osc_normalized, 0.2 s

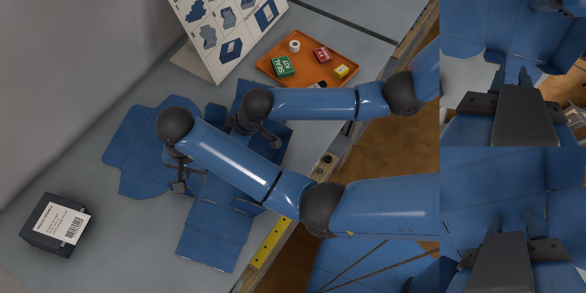R 566 -49 818, 29 1 -96, 4 -100 0, 50. L 592 119 925, -6 -7 -100, -99 -13 7, 30. Base. Camera 323 530 1818, 23 -48 -85, -92 -38 -4

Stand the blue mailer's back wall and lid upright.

[0.000, 0.000, 0.000, 0.000, 0.000, 0.000, -0.06, 0.177, 0.032, -0.090, 0.057, 0.041, -0.093, -0.35, 0.000, 0.000, 0.000]
